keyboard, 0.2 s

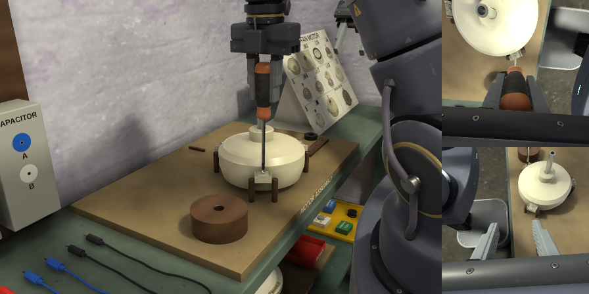R 288 128 913, -40 71 -58, -83 -1 56, 46. L 72 172 690, 0 100 0, 84 0 -55, 29. Base. Camera 405, -1 37 93, 100 3 0

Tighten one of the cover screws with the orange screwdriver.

L> w1 q24 x28
